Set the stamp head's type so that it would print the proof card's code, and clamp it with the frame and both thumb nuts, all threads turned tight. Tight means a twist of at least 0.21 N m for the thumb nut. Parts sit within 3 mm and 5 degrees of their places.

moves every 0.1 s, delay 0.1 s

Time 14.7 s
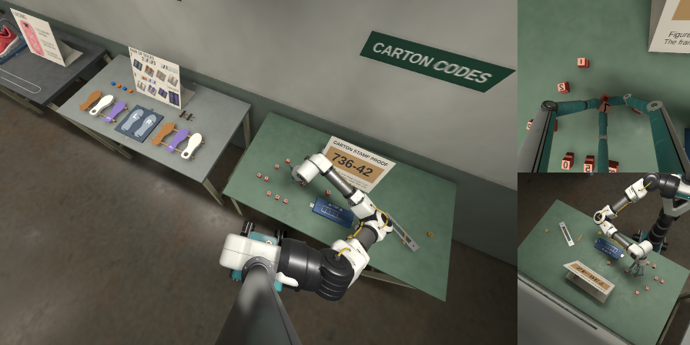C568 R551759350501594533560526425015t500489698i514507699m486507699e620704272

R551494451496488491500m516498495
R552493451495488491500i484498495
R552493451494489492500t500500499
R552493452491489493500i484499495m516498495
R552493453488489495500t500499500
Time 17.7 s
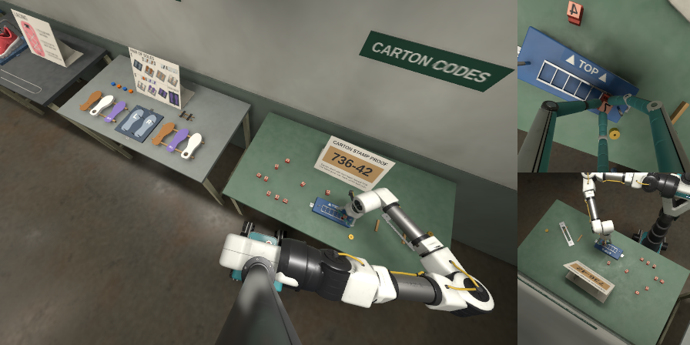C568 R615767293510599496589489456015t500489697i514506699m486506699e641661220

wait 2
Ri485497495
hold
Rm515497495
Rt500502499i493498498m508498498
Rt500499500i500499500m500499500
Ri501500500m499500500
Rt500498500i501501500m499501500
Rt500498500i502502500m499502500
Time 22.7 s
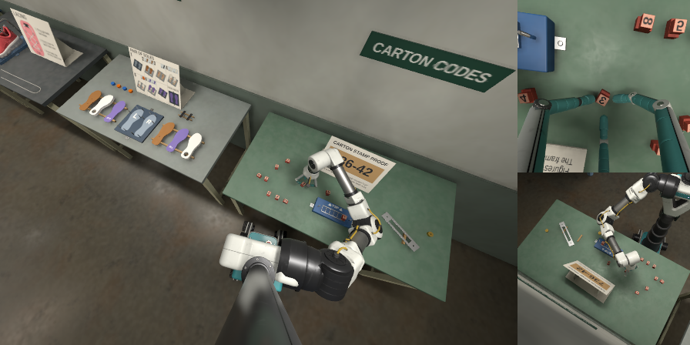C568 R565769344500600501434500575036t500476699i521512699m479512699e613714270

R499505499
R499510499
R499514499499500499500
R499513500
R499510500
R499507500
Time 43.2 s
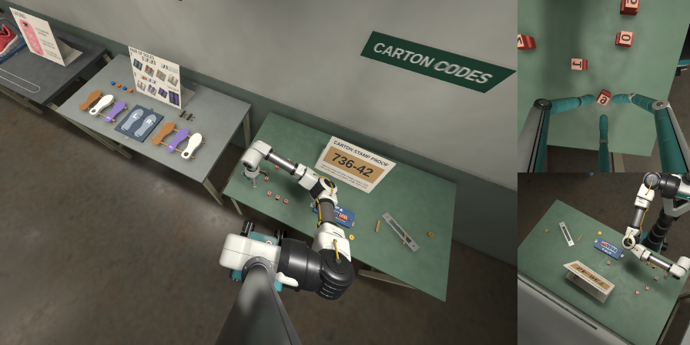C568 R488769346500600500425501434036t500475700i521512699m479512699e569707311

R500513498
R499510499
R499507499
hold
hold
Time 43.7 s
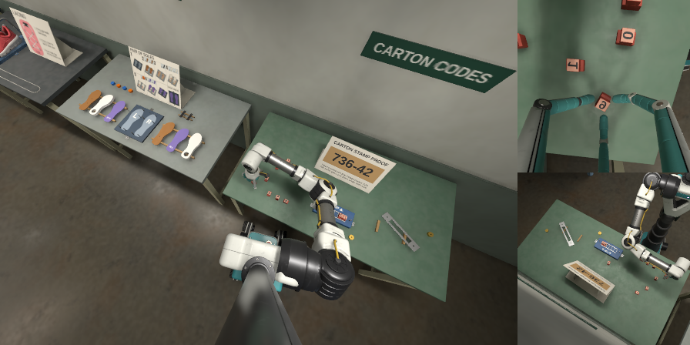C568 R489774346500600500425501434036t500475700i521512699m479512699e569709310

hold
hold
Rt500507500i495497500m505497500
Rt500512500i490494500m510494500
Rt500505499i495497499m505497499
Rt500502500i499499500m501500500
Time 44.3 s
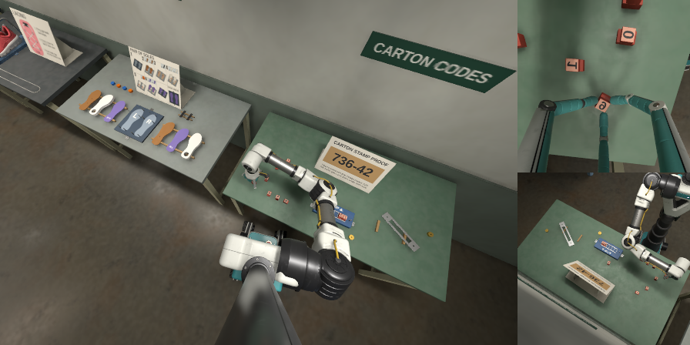C568 R488775346500600500425501434022t500483700i515509700m485509700e569709310

Rt500504498i495498498m505498498
Rt500510498i490494497m510494497
Rt500513496i485491495m515491495
Rt500510497i485492495m515492495
R499494500500499500500
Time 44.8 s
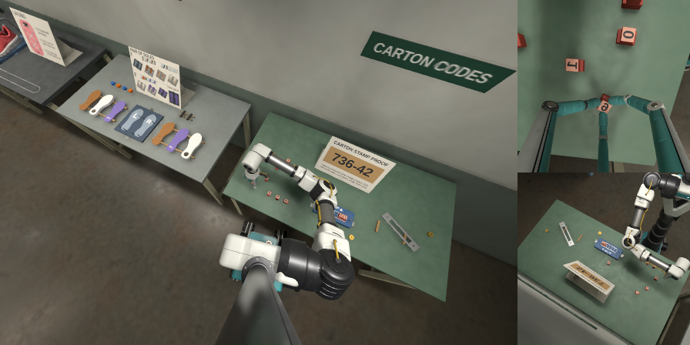C568 R489775346500600500425501434016t500488698i514507699m486507699e570709309

R499486500t500507498i485494495m515494495
R502471498501496501500
R508456495503491502500
R521447489506485502500
R536448482510480503500i484495495m516495495
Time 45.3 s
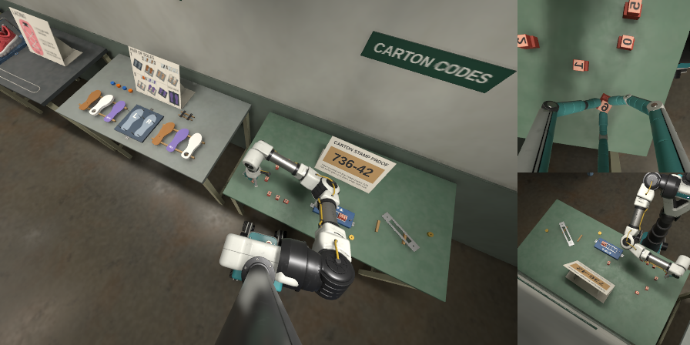C568 R490766345499600502429501429016t500488698i514507699m486507699e572706311

R551457475514477502500
R561470470516474501500
R566481467517472498500
R567489467515470495500
R567494467512469492500
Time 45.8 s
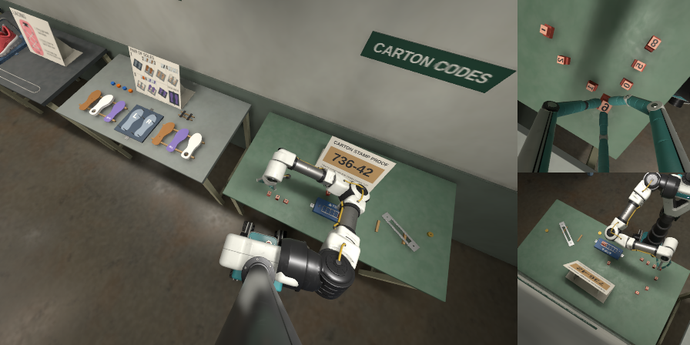C568 R511751337493597522457517411016t500489698i514508699m486508699e598698303

R567496468508468488500t500505498i484495494m516495494
R566497469504467486500
R566498470501467484500
R567497471500467483500
R567497470499467483500i484496495m516496495
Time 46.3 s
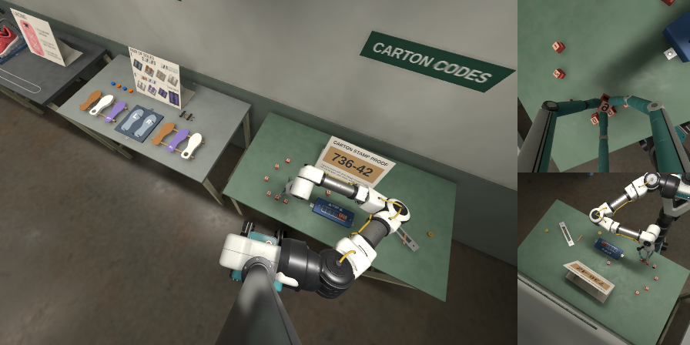C568 R539750325497596529504529404016t500489698i514508699m486508699e624686282

R567497470497467483500
R567497470495467484500
R567497471492467485500t500504499
R568497472489468488500m517496494
R568497473486469491500
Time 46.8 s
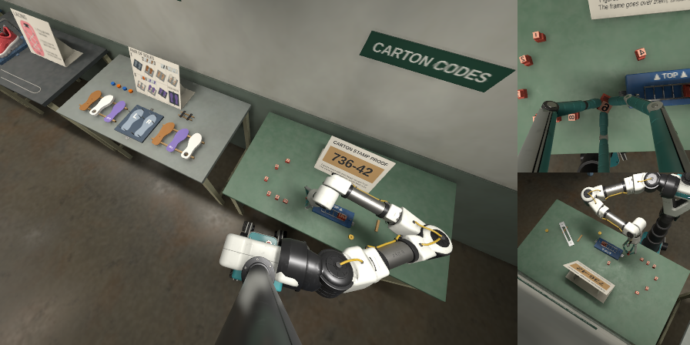C568 R567749313506597525552518417016t500489698i514508699m486508699e639672255

R569499474483470495500t500504499
R568503474483471499500t500503499
R568509474485473503500i483496494
R560517476488477504500
R547525481492481504500m517497494
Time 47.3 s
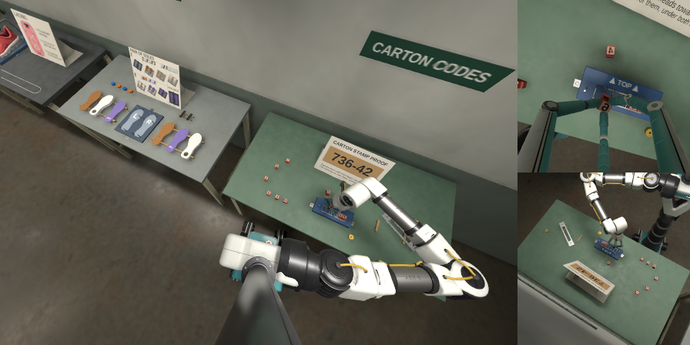C568 R595751302503600505582500442016t500488698i514508699m486508699e642661229

R530529488496486502500i483497494
R515527494498491501500
R505520497
R500510499500498500500
hold
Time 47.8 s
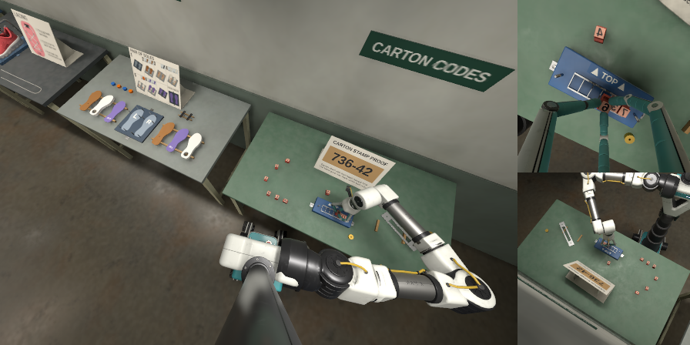C568 R605761298500600500590500456016t500489698i514508699m486508699e641660222

hold
hold
R496505499498501495500
R495510499496501492500t500502499m517496494
R494513500496501492500
R497511500t500502500
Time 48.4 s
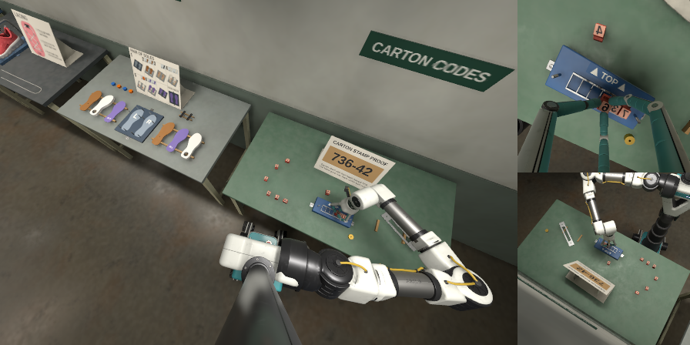C568 R605764298503600498590496456016t500489698i514508699m486508699e641661225

R498508499
R499506499
R499504500
R499502500
hold
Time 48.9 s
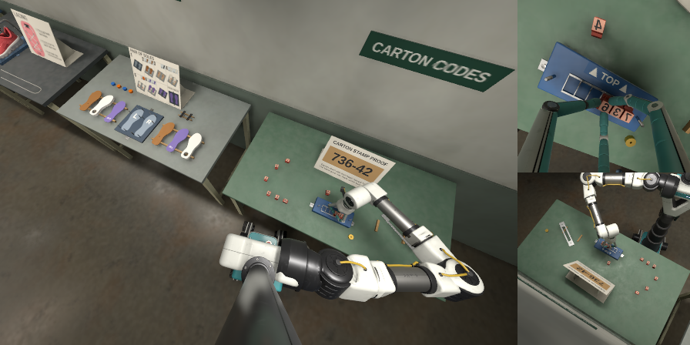C568 R605768297507600496589492456016t500488699i514508699m486508699e642664229

hold
Rt500501500i491498498m509498498
Rt500500499i499500500m500500501
Rt500499500i501501500m499501500
Rt500498500i501501500m499501500
Rt500497500i501501499m499501499
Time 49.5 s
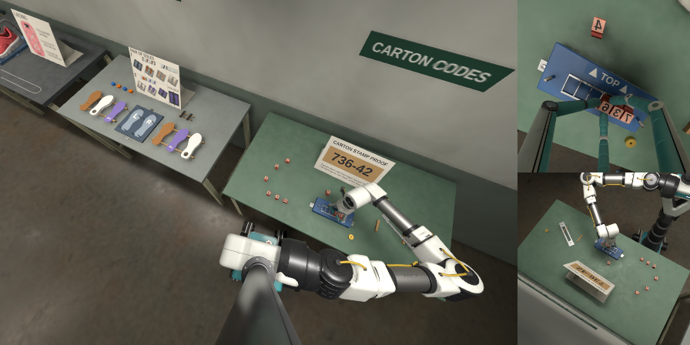C568 R605768297507600496589492456019t500488698i515509699m485509700e642664229

Rt500497500i502501499m498501499
Rt500491501i507504500m494504500
Rt500491501i506503501
Ri503502501m497502501
hold
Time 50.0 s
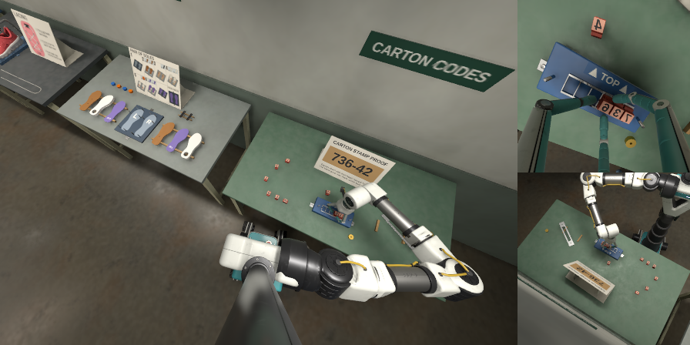C568 R605768297507600496589492456035t500477699i522512699m479513699e642664229

R498494499t500499500
R498486499
R495475504501502499500
R488465514503506499500
R478464526507511498500e501496516
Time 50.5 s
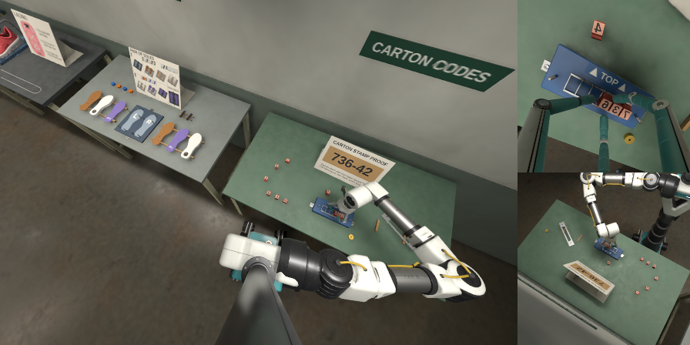C568 R604763298508600496589491455036t500476700i521512700m479513700e642663228

R467471540513516497500
R460482548519521498500
R456491553523524500500
R455496554523527503500
R455498556521528506500
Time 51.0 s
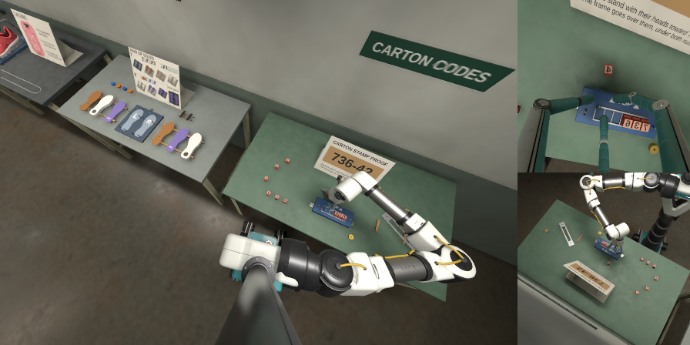C568 R591754316511598515574502433036t500476700i521512700m479513700e642665239

R456499557517529509500
R456499558513530512500
R456499558509531514500
R456498558507532515500e479519553
R456499559504531514500e474520555
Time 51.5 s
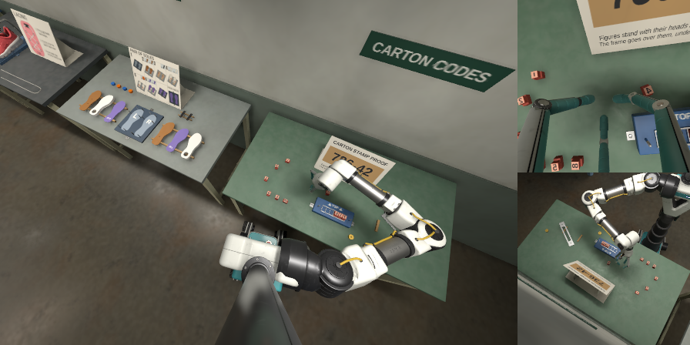C568 R574754341508595531538525411036t500476700i521512700m479513700e637674260

R457498560502531514500e469519556
R457499561497530513500e462519560
R457501562490529512500
R457506562484528510500
R457513562480526508500
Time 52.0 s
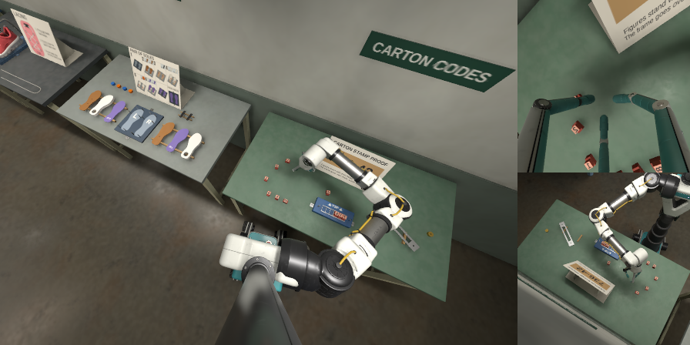C568 R557755365503597524493524403036t500476700i521512700m479513700e623682285

R462520553481523505500
R470528540485519503500
R481530524491513501500
R491528512496509500500
R497519504
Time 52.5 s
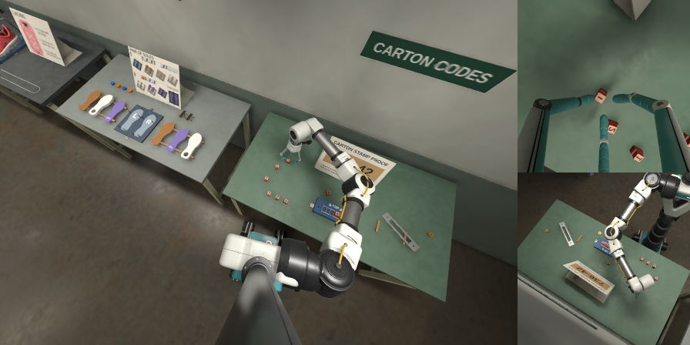C568 R545765381500600501465501406036t500476700i521512700m479513700e598687308

R499510501
hold
R499500499
hold
hold
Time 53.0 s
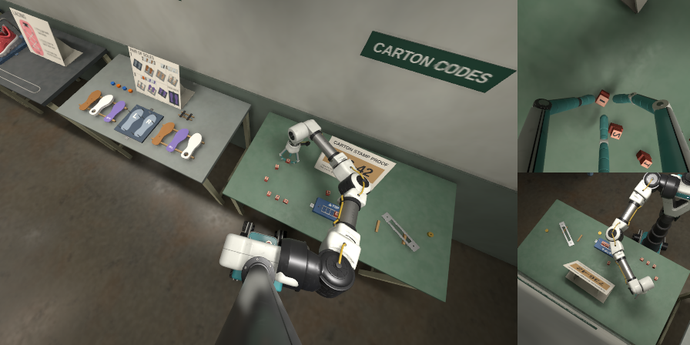C568 R544768382500600501462501408036t500476700i521512700m479513700e595689309

R498505500
R497512500
R497515500
R498515500
R499511499
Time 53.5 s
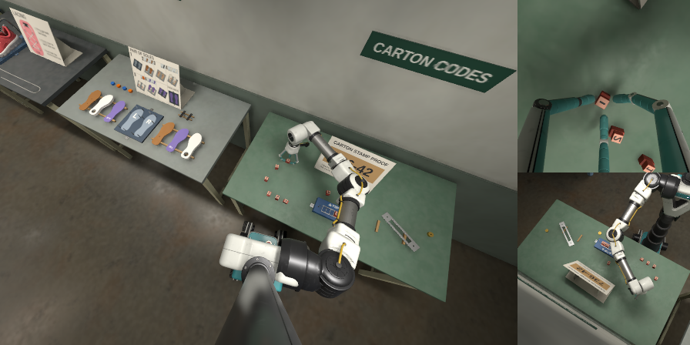C568 R544772382500600501462501407036t500476700i521512700m479513700e594690309

R499507499
R499503499500501500500
hold
hold
hold
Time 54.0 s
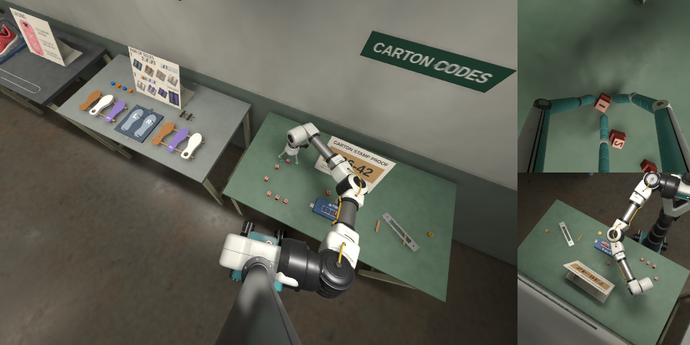C568 R544775382500600500461500408036t500476700i521512700m479513700e594691309

Rt500503500i497498500m503498500
Rt500508500i493495500m508495500
Rt500501499i498499499m502498499
Rt500506499i493496498m507495498
Rt500502500i498499500m502499500
Ri497498501m503498501
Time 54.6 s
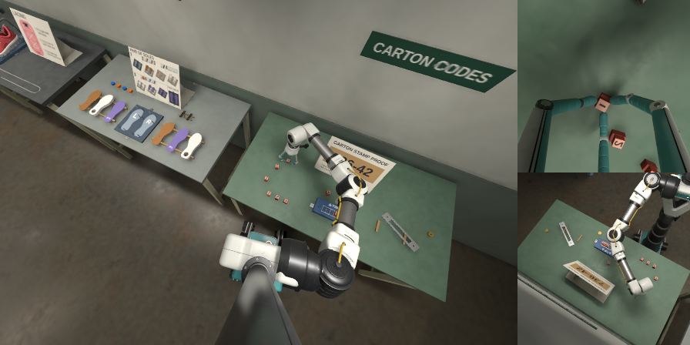C568 R544775382500600500461500408023t500481699i515509699m485508699e594691309

Rt500500499i499499500m502499500
Rt500504498i493496497m508496497
Rt500509497i488493495m513493495
Ri487493495m513493495
R499498500i487494495m512494495
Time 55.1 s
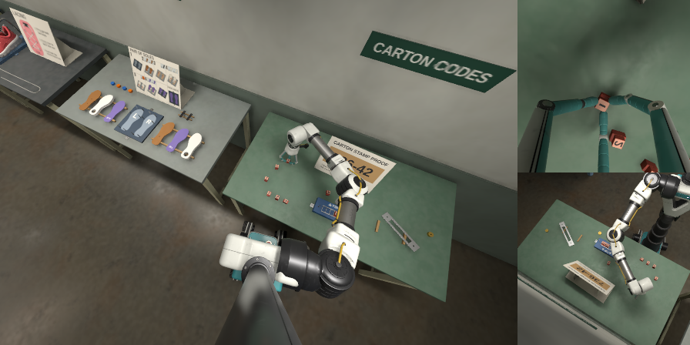C568 R544775382500600500461500408020t500483698i515508699m487507699e594691309

R499491499
R501483497500499500500
R509473489503494499500
R520467479506489499500
R533470467512483497500
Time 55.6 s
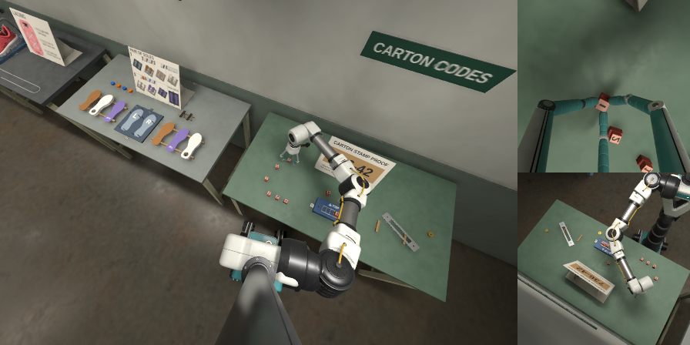C568 R545770381500600502464502407019t500483698i515508699m487507699e596690308

R541476456517479496500
R545484449520475493500
R545488445519473491500
R543491444514471488500
R541492444507470487500
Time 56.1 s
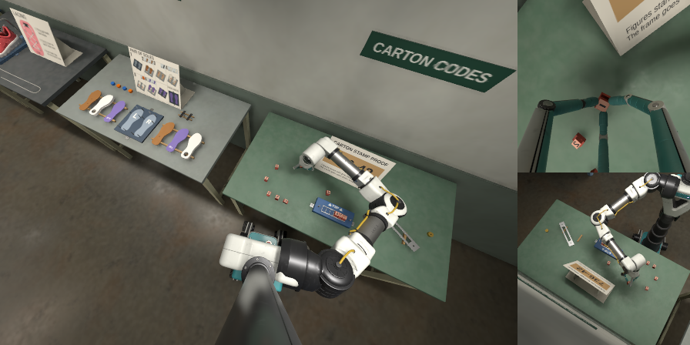C568 R563762365504596527496527404019t500483698i515508699m487507699e621684287

R540492444501470486500
R539492444497469486500
R538492443495469486500
R536492442493469486500
R534492441490469488500
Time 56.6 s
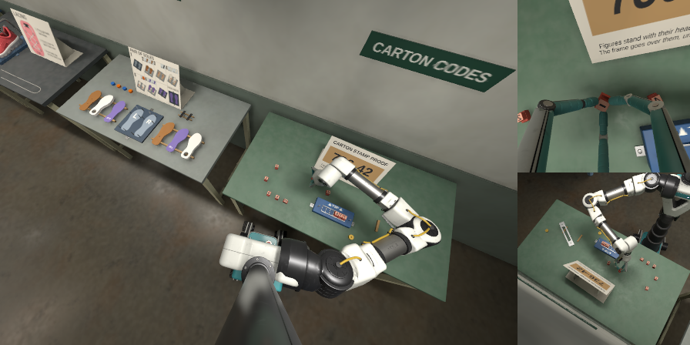C568 R579759343509594531542525413019t500483698i515508699m486507699e635676263

R532492441487469490500
R531493440483470495500
R530493440480471499500i487495495m513495495
R529495440479473503500
R526497442481476505500
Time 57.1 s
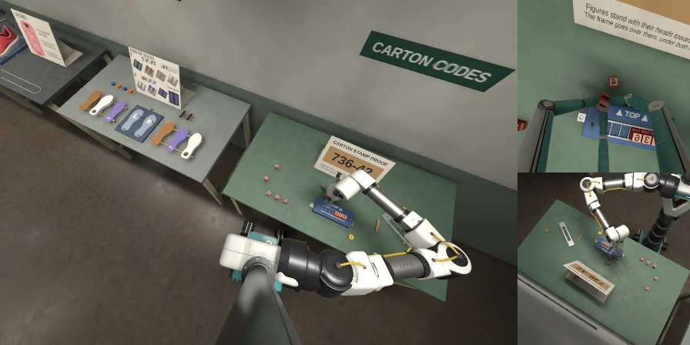C568 R593756318508598516576504436019t500484698i514508699m487507699e641666242

R521503449485480505500
R515509459490485504500
R508513474495490502500
R503515487
R500510495499497500500
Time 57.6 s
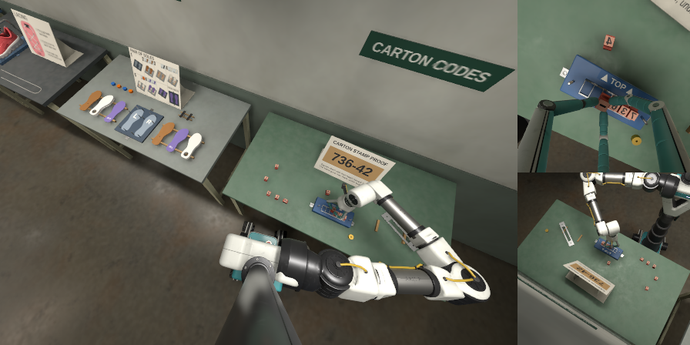C568 R600759300501600501589500455019t500484698i515508698m487508699e642661227

R499506498499499500500
hold
hold
hold
R500505500500502500500
R502511500500504501500
